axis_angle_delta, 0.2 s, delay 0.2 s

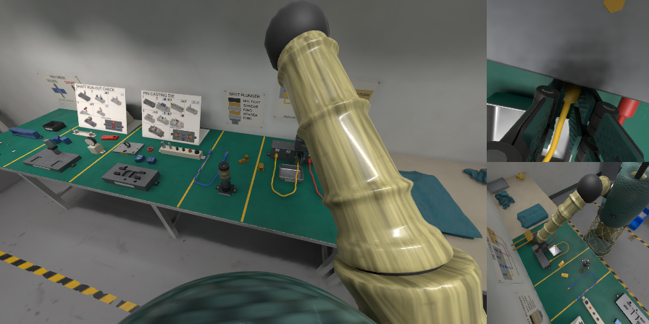R 782 -369 56, 0 -1 -100, -34 -94 1, 15. Base. Camera 133 -8 673, 73 -7 -68, -9 -100 0

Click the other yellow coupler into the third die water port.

position: -0.3 0.1 0.0; rotation: -0.62 0.33 -0.71 0.2; gripper: 4.0
base: 0.0 0.0 0.0
